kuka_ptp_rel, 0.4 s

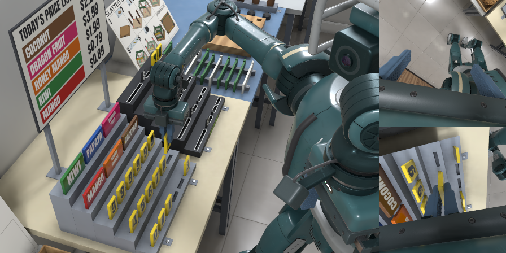R joints 105 70 -106 122 -86 85 -9, 375 -293 177, 0 1 -100, -86 50 1, 7. L joints 13 142 21 96 -30 110 -158, 268 318 543, 0 0 -100, 0 -100 0, 110. Torso joints 427. Base. Camera 516 598 1025, -17 -73 -67, -98 21 1

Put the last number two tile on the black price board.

R: PTP_REL {A1 2.84, A2 10.15, A3 3.86, A4 -7.35, A5 1.46, A6 8.07, A7 -16.78}
R: GRIP(0.1)
